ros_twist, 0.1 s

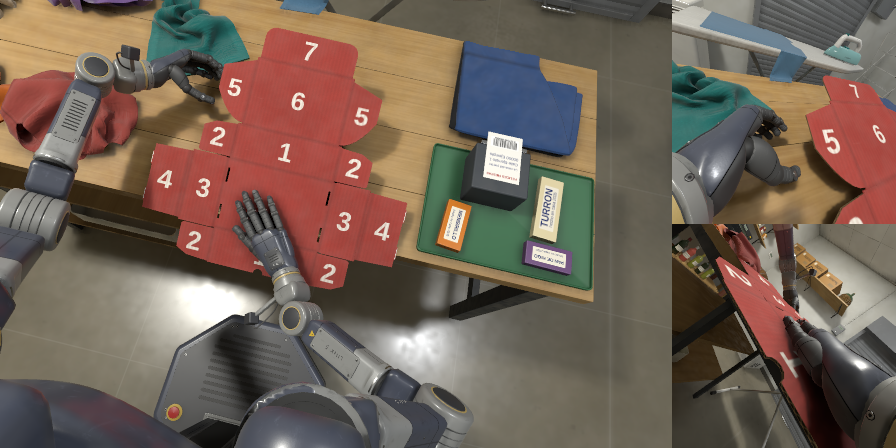R 416 -23 726, 67 24 -71, 45 62 64, 29, tips 56 104 75, 26 143 98, 4 152 104, -18 146 97, -40 123 85. L 689 168 837, 0 -82 -57, -100 0 0, 60, tips 15 -9 124, 21 -84 125, 4 -84 125, -12 -85 122, -27 -87 109. Base. Camera 165 -201 1610, 33 3 -95, 23 -97 5

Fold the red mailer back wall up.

right_twist: {linear: {x: -0.004, y: -0.001, z: 0.000}, angular: {x: 0.01, y: 0.04, z: 0.00}}
right_gripper: {position: 0.030}
right_thumb: {thumb_x: 0.000, thumb_y: 0.000, thumb_z: 0.000}
right_index: {index_x: 0.000, index_y: 0.000, index_z: 0.000}
right_middle: {middle_x: 0.003, middle_y: 0.009, middle_z: -0.011}
right_ring: {ring_x: 0.000, ring_y: 0.000, ring_z: 0.000}
right_little: {little_x: 0.000, little_y: 0.000, little_z: 0.000}
left_twist: {linear: {x: -0.001, y: -0.171, z: -0.013}, angular: {x: 0.00, y: 0.00, z: 0.00}}
left_gripper: {position: 0.060}
left_thumb: {thumb_x: 0.000, thumb_y: 0.000, thumb_z: 0.000}
left_index: {index_x: 0.000, index_y: 0.000, index_z: 0.000}
left_middle: {middle_x: 0.000, middle_y: 0.000, middle_z: 0.000}
left_ring: {ring_x: 0.000, ring_y: 0.000, ring_z: 0.000}
left_little: {little_x: 0.000, little_y: 0.000, little_z: 0.000}
cmd_vel: {linear: {x: 0.000, y: 0.000}, angular: {z: 0.00}}
